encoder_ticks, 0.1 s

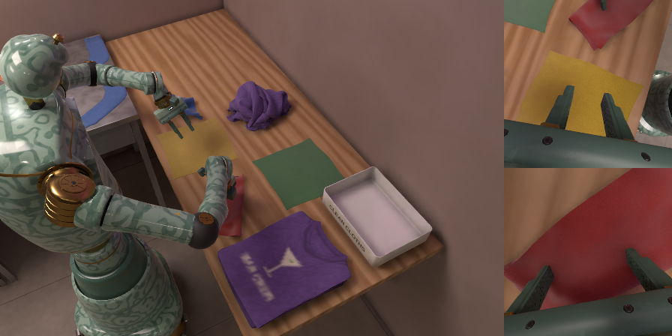R joints 69 32 -92 92 91 -89 -38, 455 -145 815, 1 0 -100, 78 63 1, 100. L joints 43 50 -50 121 86 -80 -6, 438 142 941, 27 -48 -84, -96 -14 -22, 38. Torso joints 358. Base. Camera 207 -928 1984, 27 59 -77, 89 -45 -3
2832,2407,1002,3093,3087,1032,1611,100,2538,2616,1474,3425,3025,1135,1980,38,358,0,0,2048

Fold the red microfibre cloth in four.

2830,2422,999,3112,3082,1033,1690,100,2539,2616,1474,3425,3025,1134,1981,38,358,0,0,2048
